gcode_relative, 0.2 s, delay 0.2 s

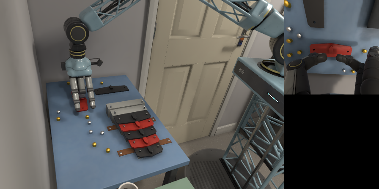R 862 -117 44, 0 0 -100, -30 95 0, 24, tips 0 -25 158, 30 119 162, 0 23 160, -30 125 157. Camera 743 665 555, -17 -83 -54, -99 13 11

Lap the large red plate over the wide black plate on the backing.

G91 G1 X0.9 Y-0.2 Z-11.1 A-0.5 B0.1 C0.0 S20.3
M100 (thumb) 0.0 -1.6 0.0
M100 (middle) 0.0 1.6 0.0
M100 (ring) 0.0 -0.7 1.8
